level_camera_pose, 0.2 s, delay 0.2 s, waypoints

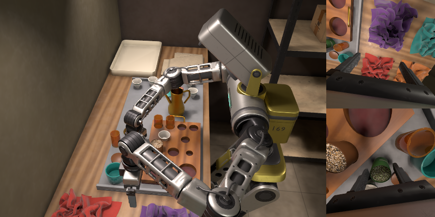R -125 1007 877, 0 100 0, -59 0 -81, 68. L -89 811 554, 0 100 0, -10 0 -99, 110. Base. Camera 1063, 0 65 76, 100 0 0
R469752469500600500441500419068 L478703388500600500490500401110 B500500500

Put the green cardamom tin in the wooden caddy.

R469752469500600500441500419041 L478702388 B499500500
